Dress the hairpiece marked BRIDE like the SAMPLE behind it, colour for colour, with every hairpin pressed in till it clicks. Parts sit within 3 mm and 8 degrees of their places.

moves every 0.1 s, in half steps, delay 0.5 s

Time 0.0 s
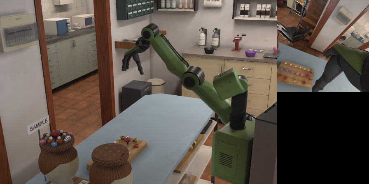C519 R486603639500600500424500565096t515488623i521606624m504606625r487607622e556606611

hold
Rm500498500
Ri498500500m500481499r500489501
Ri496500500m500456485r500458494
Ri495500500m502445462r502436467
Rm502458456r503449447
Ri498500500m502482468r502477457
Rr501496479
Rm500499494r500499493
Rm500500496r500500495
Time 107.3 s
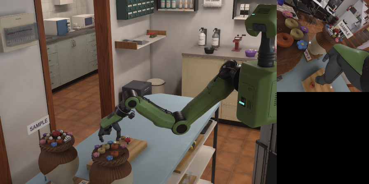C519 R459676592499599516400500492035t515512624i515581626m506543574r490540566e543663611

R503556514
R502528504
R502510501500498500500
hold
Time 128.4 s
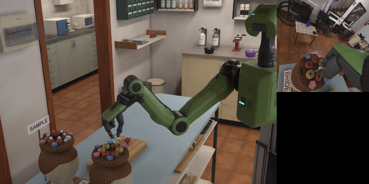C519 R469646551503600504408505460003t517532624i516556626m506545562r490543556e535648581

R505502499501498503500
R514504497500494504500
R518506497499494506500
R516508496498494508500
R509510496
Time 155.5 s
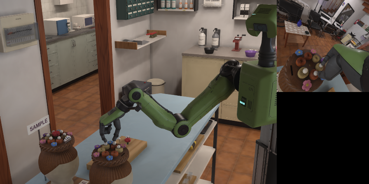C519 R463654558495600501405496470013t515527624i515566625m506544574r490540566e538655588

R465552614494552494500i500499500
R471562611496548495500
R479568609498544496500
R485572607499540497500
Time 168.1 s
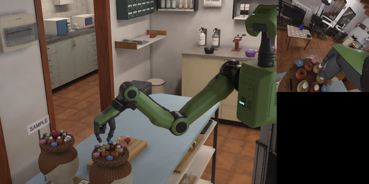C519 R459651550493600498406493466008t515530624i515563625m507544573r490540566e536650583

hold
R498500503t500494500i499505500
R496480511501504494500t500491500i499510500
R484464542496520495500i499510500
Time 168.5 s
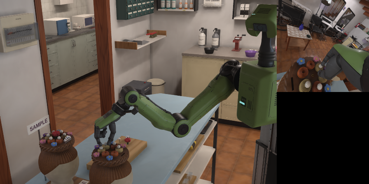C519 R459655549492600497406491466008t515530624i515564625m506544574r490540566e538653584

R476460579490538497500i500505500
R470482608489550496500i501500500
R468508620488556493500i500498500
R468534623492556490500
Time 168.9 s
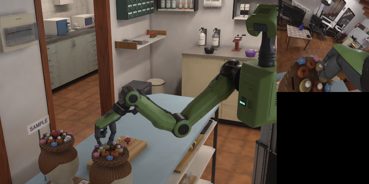C519 R459654550493600498406493467012t515528624i515566625m506544574r490540566e537651584

R472546621493554491500
R479556618495550492500
R484560616497548493500
R490564615497546493500
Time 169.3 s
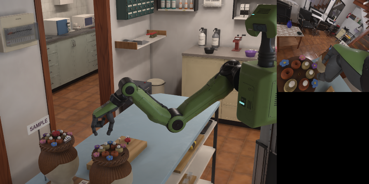C519 R454649567495600493400495496021t515522624i515573625m506544574r490540566e532649596

R495566614499544495500
R502566613501542494500
R507566614503540495500
R512566612504538498500
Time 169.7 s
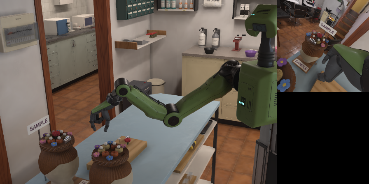C519 R449659592498599488406502534021t515521624i515572625m506544574r490540566e532651611

R515566611504536498500
R521564610505536496500
R527562611507534497500
R532560610508532498500
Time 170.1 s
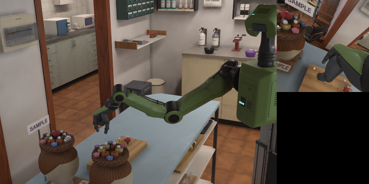C519 R448673616499599488422507563021t515521624i515572625m506544574r490540566e536652624

R536558608508530498500
R539554602508528498500
R538546592508524498500
R532536571507518497500
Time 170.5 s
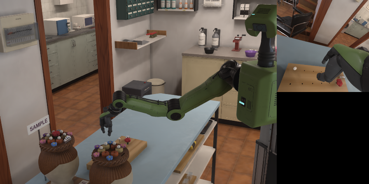C519 R451688640499600491442507581021t515521624i515572625m506544574r490540566e540653634

R523524547505512499500
R512512523
hold
R503500499
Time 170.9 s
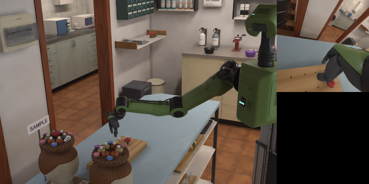C519 R459700662499600497461502592021t515521624i515572625m506544574r490540566e545653643

hold
R500500500t500504500i500496500
R499510502500498500500i500495500
R498524503500494500500t500504500i500495500
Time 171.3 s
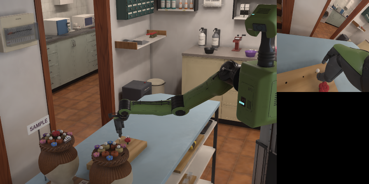C519 R463704671500600500468500595021t515521624i515572625m506544574r490540566e546653645

R499532502500492500500t500504500i500495500
R500532500500490500500i500495500
R500524500500492500500t500503500i500495500
R500516500t500503500i500495500
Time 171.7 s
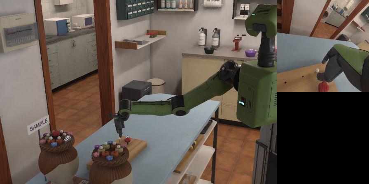C519 R463705671500600500468500595019t515523624i515571625m506544574r490540566e546653645

R500508500500498500500t500504500i500495500
Rt500504500i501494500
Rt500504500i501494500
Rt500504500i501494500
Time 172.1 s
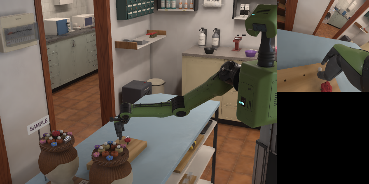C519 R463711672500600500462500593012t515528624i515565626m506544574r490540566e547655644

Rt500501500i500498499
Rt500505498i500494497m500500499r500500499
R500496500t501510497i502490496m501500497r500500497
R500482500500506500500t501512496i502489496
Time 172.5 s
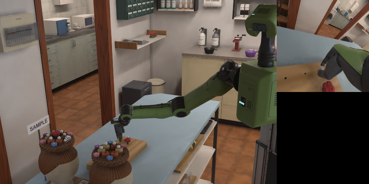C519 R463713672500600500461500592004t515532624i516559626m506544574r490540566e547655644

R500464500500510500500m500500497r500500497
R499446497500514500500m500500497r500500497
R497430489500514500500m500500497
R489414463496508500500m500500497r500500497
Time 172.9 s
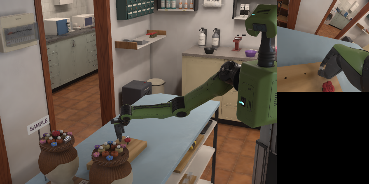C519 R463713672500600500461500592003t515532624i516556625m506544574r490540565e547655644

R480406437494498499500
R476406416492488498500m500500497r500501497
R476412404489480498500
R475420397489474498500
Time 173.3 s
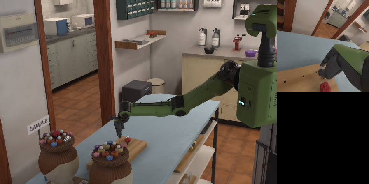C519 R463704672500600500468500595002t515533624i516556625m506544570r490540561e545653645

R475424394489470498500m500500497r500501498
R478426392491466499500
R481428387491462499500
R485432384493458500500
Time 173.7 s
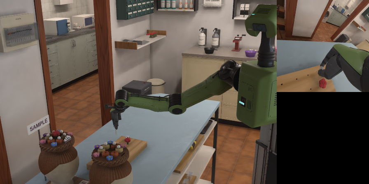C519 R458684657501600495465505593002t515533624i516556625m506544567r490541558e540649640

R488432383495456501500m500501499r500501500
R491434383495454504500
R493436379495452504500
R497440377498450503500
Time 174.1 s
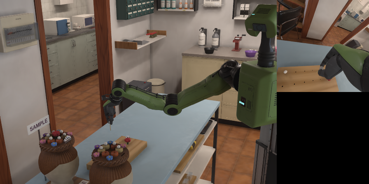C519 R454668634503599488444511582002t515533624i516556625m506544564r490542556e533647629

R499442376499448506500
R503448374500446507500
R507452371502444508500
R509460368504444509500
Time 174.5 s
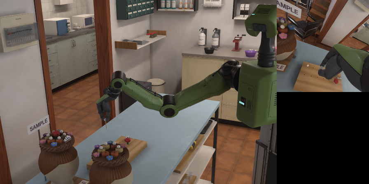C519 R452654610506599486420513559003t515533624i516556625m507545563r490543556e528643616

R513468366506444510500
R516482363506444510500
R518496364506446510500
R519518374506450510500
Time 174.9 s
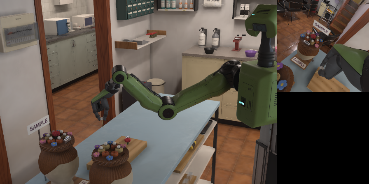C519 R452642584506599489403509523003t515533624i516556625m507545563r490543556e526639599

R519536390505458508500
R514548429502474504500
R507546469
R502530492500498500500
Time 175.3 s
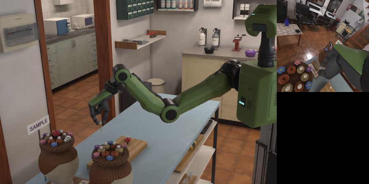C519 R454636556503600495402502482003t515533624i516556625m507545563r490543556e528636582

R501510498
hold
hold
hold
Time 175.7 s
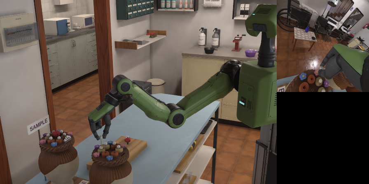C519 R457644537499600499410498457003t515533624i516556625m507545563r490543556e532639575

R510504515
R517508526502502501500
R514512523
R509514512
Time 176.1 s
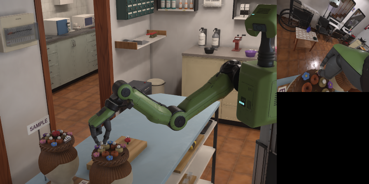C519 R457647536499600499410499457003t515533624i516556625m507545563r490543556e533640575

R504518505
R500520500
R500520500t502511497
R500518500
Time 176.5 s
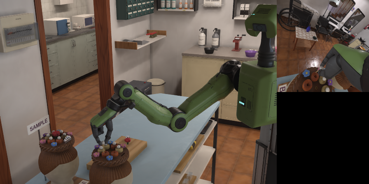C519 R459648540499600499409498458003t515533624i516556625m507545563r490543556e534644577

R500512500
hold
hold
hold
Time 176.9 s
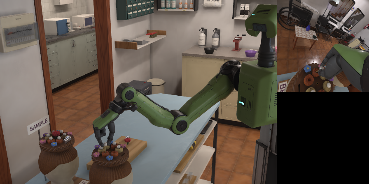C519 R460652541499600500409498458003t515533624i516556625m507545563r490543556e536646577

R500506500
R502510501
R502510501
hold
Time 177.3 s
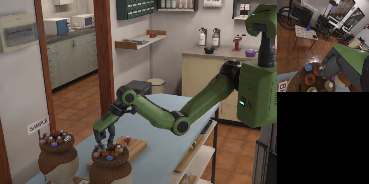C519 R460654541499600500409498458003t516533624i516556625m507545563r490543556e536647578

R498506499
hold
R500500500500500500500
hold
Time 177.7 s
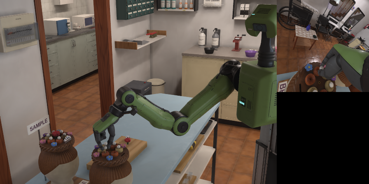C519 R460655541498600499409498458003t516533624i516556625m507545563r490543556e537648578

hold
hold
R500500500
hold
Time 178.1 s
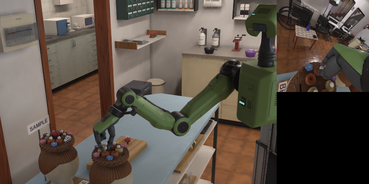C519 R460655541498600499409498458002t516533624i516556625m507545563r490543556e537648578

hold
hold
Ri501490497
Rt501505499i501495499
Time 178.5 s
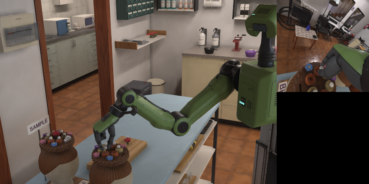C519 R460654541498600499409498458002t516533624i516556625m507545563r490543556e536648578

R500506500t500499500i501500500
Rt500498500i500501499
Rt500497500i500502499
Rt500497500i499502500
hold
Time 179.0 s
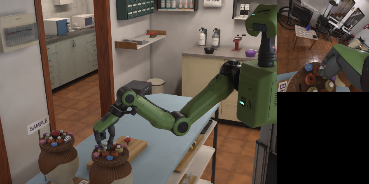C519 R460654541498600499409498458002t516534624i516557626m507545563r490543556e536648578

Rt499500500i499504500m500499503r500499503
Rt500501500m500499504r500498506
R500490500m500499508r500497507
R503474499m500500504r500499506
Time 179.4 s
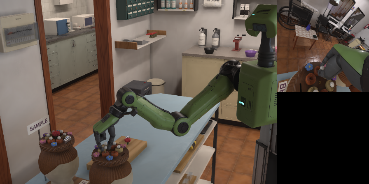C519 R460655541498600499409498458007t516530624i516559625m507545563r490543556e537648578

R511468504r500500504
R523478512m500500502r500500503
R523490512
hold
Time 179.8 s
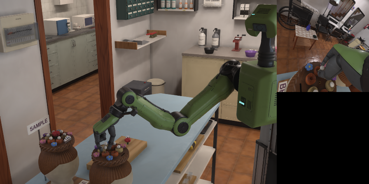C519 R460655541498600499409498458008t515530624i515563625m507544567r490541561e536648578

Rm500500502
Rm499500502
Rm499500502
Rm500500502
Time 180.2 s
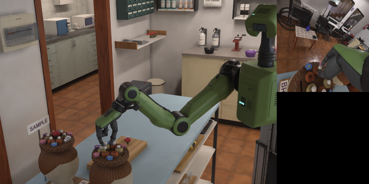C519 R464650542498600499409498458008t515530624i515564625m507544571r490540566e537648578

R502498501
Rm500500501
hold
hold
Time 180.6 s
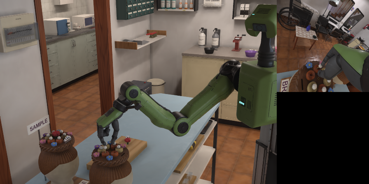C519 R464650542498600499409498458008t515530624i515564625m506544573r490540566e537648578

R500504500
R500510500
R500516500
R501526498
R500538500
R501548503i499502501
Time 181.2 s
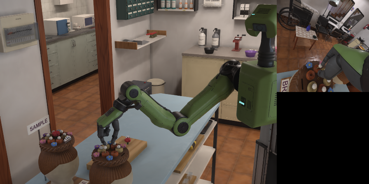C519 R464649543498600499409498458008t515530624i515563625m506544574r490540566e537648578

R499538502
hold
R502520501i499503501
hold
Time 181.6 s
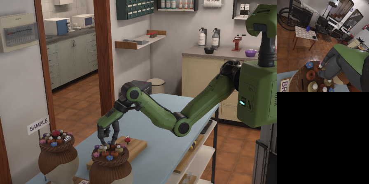C519 R464651542497600499409496458007t515530624i516562625m506544574r490540566e538650578

R499518502t499495500i499508501
R498498503t499491500i499513501
R495478513503504495500i500515501
R479468548502518497500t500495500i500510500
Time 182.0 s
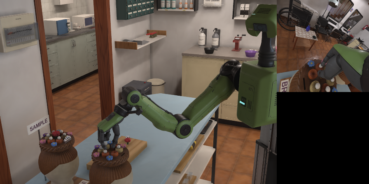C519 R464654542496600498409496458007t515530624i515562625m506544574r490540566e539652579

R467474587499532497500i500500499
R457498612499542497500i500496499
R449524621499544497500i500496500
R445546619500544496500
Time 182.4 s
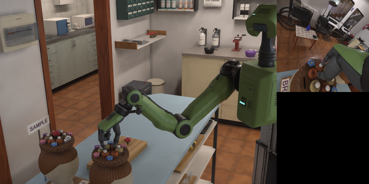C519 R464654543498600499409498458017t515525624i515571626m506544574r490540566e539651579

R448556615499542497500
R452564611500538500500i500499500
R456572609502534501500
R460578606502530501500
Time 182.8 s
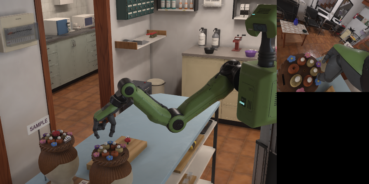C519 R455652565500600499401500485022t515521624i515573625m506544574r490540566e532648591

R464584604502526501500
R468592597503522502500
R473598589502518504500
R481604575501512503500
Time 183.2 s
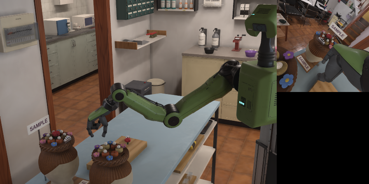C519 R445665588502600498401502514021t515521624i515573626m506544574r490540566e531649605

R487602557502506501500
R494586534
R498560515501498503500
R500530504
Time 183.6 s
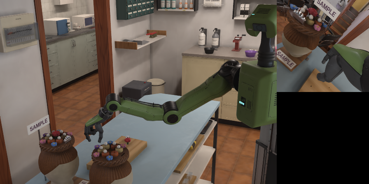C519 R438685609501600499405501531021t515521624i515573626m506544574r490540566e532650615

hold
hold
R499512502t501503500i500495500
R497524505500498500500t501504500
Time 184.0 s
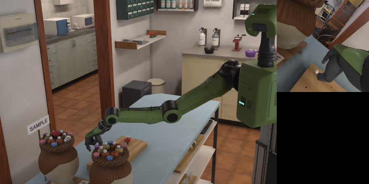C519 R435703617500600500406500533021t515521624i515573626m506544574r490540566e532650616

R498532503501496498500i500494500
R499532502500496500500t500503501i500494500
R500526500t500503501i500494500
R500516500500498500500t500504500i500494500
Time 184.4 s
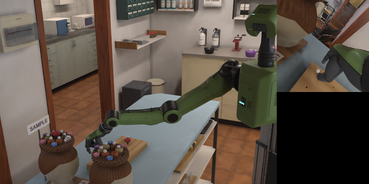C519 R435705618500600500405500533021t515522624i515572626m506544574r490540566e532650616

Rt499506500i500494500
Rt500506500i501494500
Rt500505500i501494500
Rt500506500i501494500
